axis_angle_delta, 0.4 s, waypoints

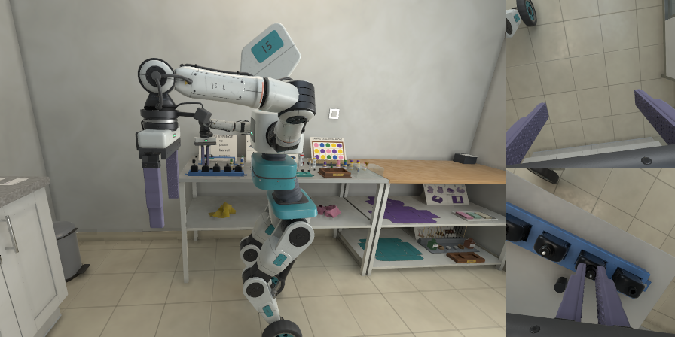R 398 -380 78, 0 0 -100, 95 31 0, 15. L 386 600 244, 0 0 -100, 0 100 0, 128. Base. Camera 254 1079 469, -11 -96 -28, -99 10 4

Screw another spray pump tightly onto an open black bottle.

right position: 0.0 0.0 -0.3; rotation: 0.00 0.01 -1.00 8.9; gripper: 0.0
base: 0.0 0.0 0.0
